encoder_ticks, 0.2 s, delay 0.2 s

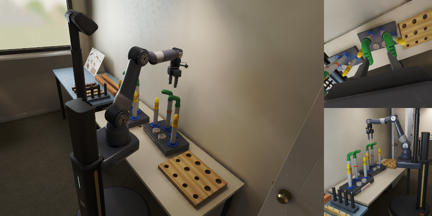R joints 4 30 60 0 91 16, 549 -35 496, -1 0 -100, -35 -94 0, 56. Torso joints 585. Base. Camera -616 -822 1085, 70 52 -49, 63 -77 8
2096,2391,2729,2049,3081,2232,56,585,0,0,2048

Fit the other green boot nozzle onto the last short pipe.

2122,2347,2777,2047,3073,2201,56,585,0,0,2048
